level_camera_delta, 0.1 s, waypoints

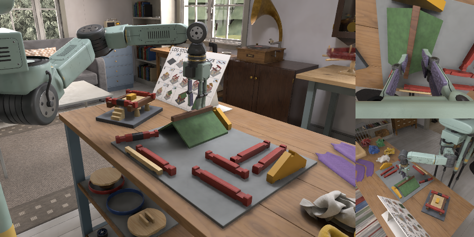R 65 315 964, -1 100 0, 76 0 -65, 34. Base. Camera 1253, 0 37 93, 100 0 0

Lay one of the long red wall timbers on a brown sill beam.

R576518435500507500500 B500500500
